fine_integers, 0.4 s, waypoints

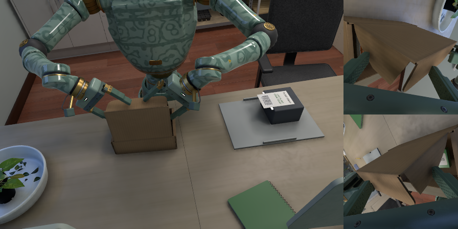R 557 -88 941, 1 71 -70, -12 -69 -71, 108. L 539 50 925, 0 -74 -67, 0 -67 74, 109. Base. Camera 1153 146 1510, -70 -7 -71, -1 100 -8
55665,-8773,94077,-23418,1411,521,10834,53868,4973,92530,23013,-67,-15,10854,0,0,0

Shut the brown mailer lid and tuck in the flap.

57361,-9117,94980,-23287,6906,-477,10770,53875,4832,92677,23043,-274,-136,10764,3,3,2
